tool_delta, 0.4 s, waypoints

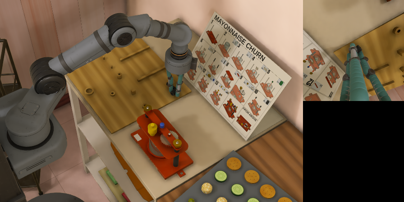R 103 1411 1224, -1 100 -1, -67 -2 -74, 24. Base. Camera 2265, 0 77 64, 100 0 0

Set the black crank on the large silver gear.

R528545448506502501490
